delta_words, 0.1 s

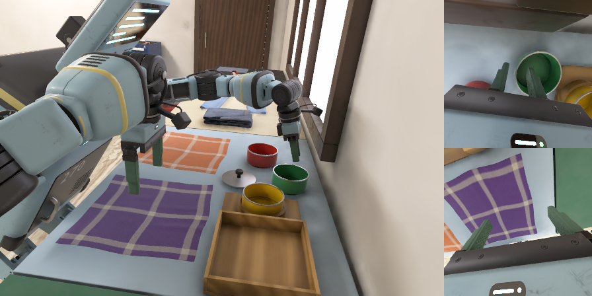R -141 312 547, -1 100 0, -18 0 -98, 110. L 265 407 876, 27 96 -9, -29 -1 -96, 35. Base. Camera 498, 2 41 91, 100 -5 0

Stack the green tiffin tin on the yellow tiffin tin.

R right 0 L left 2 down 7 near 1 tipaway 0 close 4 B500500500
